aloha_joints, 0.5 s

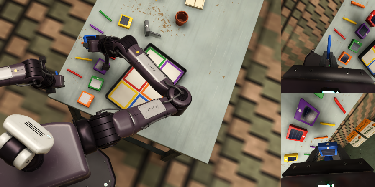R joints 10 73 -22 109 -48 -13 110, 517 -318 119, 52 28 -81, 4 93 35, 59. L joints 87 3 -105 97 -64 -12 -12, 388 -115 99, 12 -20 -97, -25 -95 17, 9. Torso joints 769. Camera -97 -175 1561, 22 -18 -96, -34 -94 10
[1.524, 0.050, -1.833, 1.692, -1.111, -0.213, -0.208, 0.08, 0.169, 1.266, -0.377, 1.895, -0.829, -0.221, 1.919, 0.54, 0.769]

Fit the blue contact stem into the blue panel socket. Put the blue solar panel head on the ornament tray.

[1.585, 0.188, -1.862, 1.801, -0.971, -0.183, -0.597, 0.00, 0.006, 1.387, -0.306, 1.990, -0.655, 0.091, 1.787, 0.43, 0.770]
